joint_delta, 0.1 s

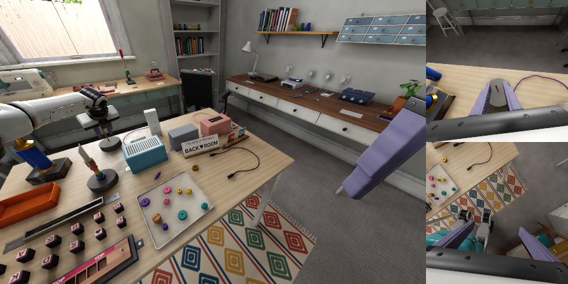R joints -8 132 47 119 -37 94 -128, 287 -237 310, 0 0 -100, 0 -100 0, 128. L joints 96 43 -113 44 -106 62 -114, 668 593 81, 32 49 -81, 83 -55 0, 33. Torso joints 211. Base. Head 6 38. Camera 156 9 473, 78 8 -62, 11 -99 0

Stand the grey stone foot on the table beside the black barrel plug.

L500500500501499501501469 B500500500
